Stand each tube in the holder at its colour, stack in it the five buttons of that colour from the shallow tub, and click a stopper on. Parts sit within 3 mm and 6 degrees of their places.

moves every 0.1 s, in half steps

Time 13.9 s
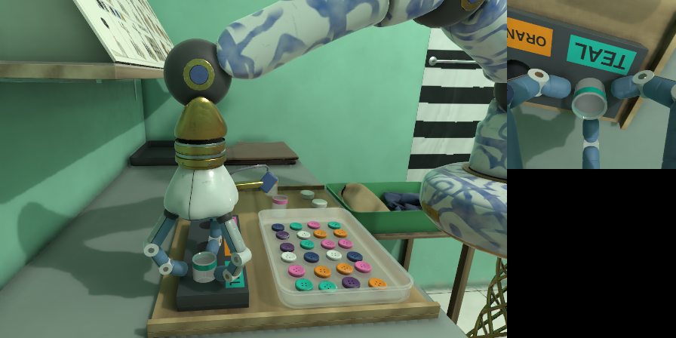C517 R484562342500600500484500401044t500470632i526515632m474515632e558471360

R515458528500496500500
R529468558500492500500
R539480583500490500500
R547492594500490500500
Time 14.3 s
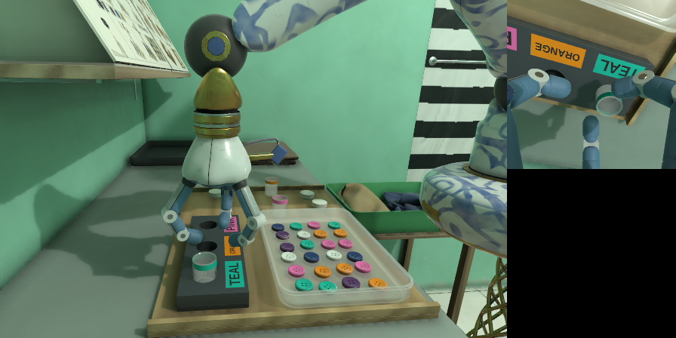C517 R488556350500600500488500401044t500470632i526515632m474515632e563460363

R549498598502488499500
R550498599500488497500
R550498599500488497500e520456539
R549498600500488500500
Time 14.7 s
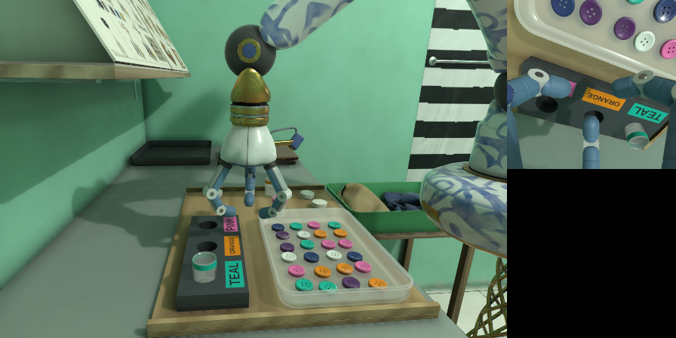C517 R499555373500600499497499400044t500470632i526515632m474515632e567448373

R549498600500488500500
R549498600502490499500
R547498599502490499500
R544500591502490499500
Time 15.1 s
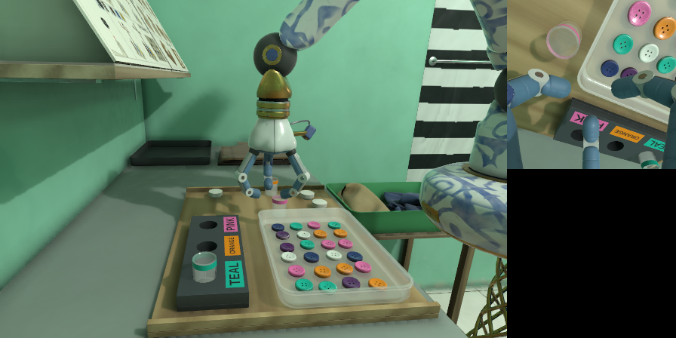C517 R509555394499600499505500400044t500470632i526515632m474515632e571440383

R534510566502492499500
R519518538502494499500
R506516515
R502508506
